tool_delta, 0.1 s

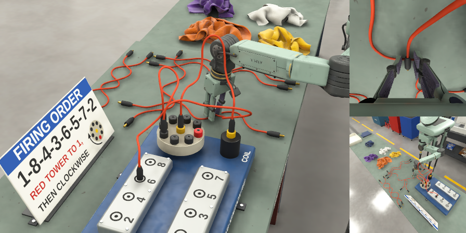R 131 884 1315, -8 99 10, -80 0 -60, 28. Base. Camera 911, 0 57 82, 100 0 0

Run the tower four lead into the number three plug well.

R500500500500500500472 B500500500
